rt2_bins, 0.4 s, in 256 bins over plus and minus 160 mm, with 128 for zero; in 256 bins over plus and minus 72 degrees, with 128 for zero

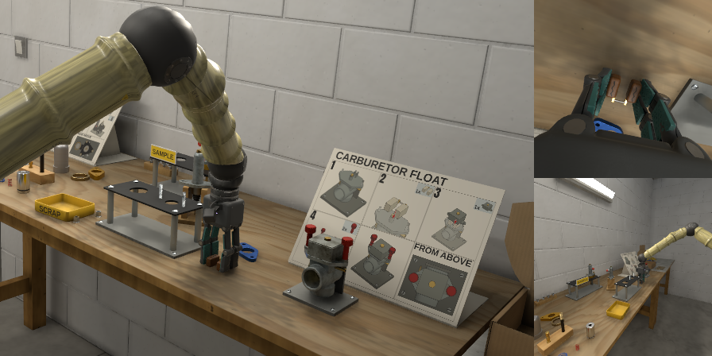R 804 14 23, 0 1 -100, -33 94 1, 47. Base. Camera 117 -1130 595, 55 79 -27, 83 -55 9

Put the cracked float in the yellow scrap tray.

0 126 128 173 128 128 120 154 128 128 128
